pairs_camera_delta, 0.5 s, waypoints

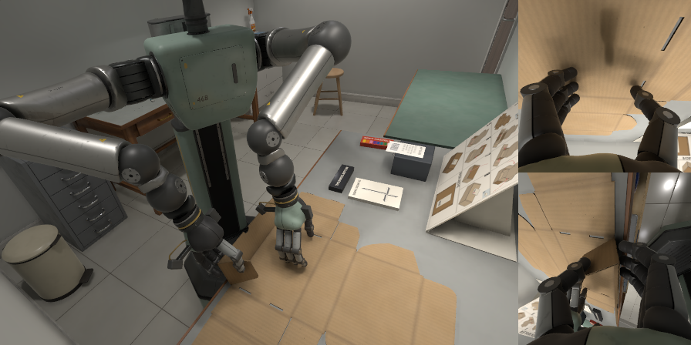R -68 216 653, 49 76 43, -74 10 66, 42, tips 0 -31 144, 23 29 146, 0 29 146, -23 29 146. L 113 188 724, 32 84 45, 50 -55 67, 79, tips 0 49 145, 23 -48 146, 0 -48 147, -23 -48 147. Base. Camera 1388, -9 -81 -58

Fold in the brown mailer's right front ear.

R: position x=+1 y=-5 z=+14 rotation rx=-1.1 ry=-0.3 rz=+0.6 grip=-6 thumb thumb_x=+0 thumb_y=+0 thumb_z=+0 index index_x=+0 index_y=-8 index_z=+0 middle middle_x=+0 middle_y=-7 middle_z=+0 ring ring_x=+0 ring_y=-9 ring_z=+0 | L: position x=+0 y=+9 z=+7 rotation rx=+1.6 ry=+0.7 rz=-1.5 grip=+1 thumb thumb_x=+0 thumb_y=+0 thumb_z=+0 index index_x=+0 index_y=-17 index_z=+0 middle middle_x=+0 middle_y=+0 middle_z=+0 ring ring_x=+0 ring_y=+0 ring_z=+0 | base forward=+0 left=+0 turn_left=+0.0
